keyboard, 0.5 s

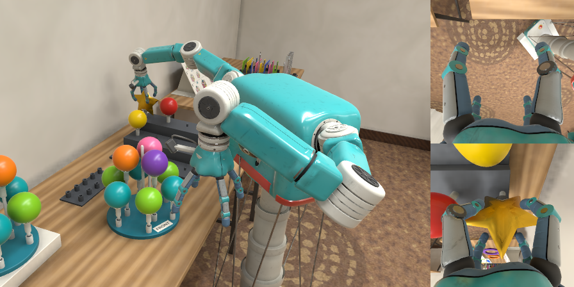R -299 642 1821, 10 97 23, -40 -17 90, 79, tips 0 -47 123, 46 0 123, 0 46 123, -47 0 123. L 21 449 666, 0 100 0, -45 0 90, 126, tips 0 73 123, 73 0 123, 0 -73 123, -73 0 123. Base. Camera 1602, 3 43 90, 100 -7 0

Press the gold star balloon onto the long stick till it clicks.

R> d2 f17 w5
